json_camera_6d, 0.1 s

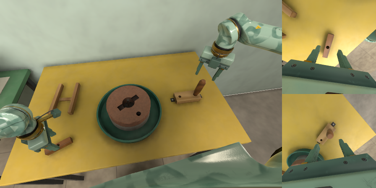R 294 -88 586, -1 58 82, 87 40 -27, 64. L -358 192 532, 1 57 82, 54 69 -49, 56. Base. Head -15 55. Camera 1405, 0 -57 -82
{"right": {"position": [0.294, -0.088, 0.586], "rotation": [0.488, -0.711, 0.507, 0.873, 0.404, -0.274], "gripper": 0.064}, "left": {"position": [-0.358, 0.192, 0.532], "rotation": [0.844, -0.442, 0.302, 0.536, 0.689, -0.488], "gripper": 0.056}, "base": [0.000, 0.000, 0.000], "head": [-0.264, 0.959]}

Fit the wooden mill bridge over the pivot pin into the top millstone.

{"right": {"position": [0.306, -0.092, 0.587], "rotation": [0.497, -0.711, 0.498, 0.868, 0.408, -0.285], "gripper": 0.064}, "left": {"position": [-0.368, 0.200, 0.531], "rotation": [0.862, -0.418, 0.288, 0.508, 0.704, -0.497], "gripper": 0.056}, "base": [0.000, 0.000, 0.000], "head": [-0.265, 0.959]}
